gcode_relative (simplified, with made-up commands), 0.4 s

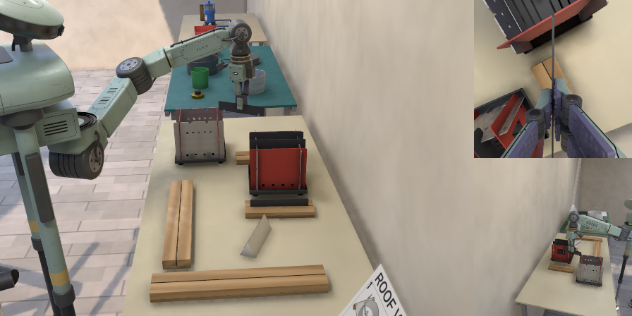R 815 127 204, 0 0 -100, 82 57 0, 1. Base. Camera -16 -1260 805, 45 77 -45, 86 -51 -2

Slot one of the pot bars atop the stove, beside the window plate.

G91 G1 X-35.2 Y31.0 Z5.7 A-0.2 B0.0 C-16.0 S0.0
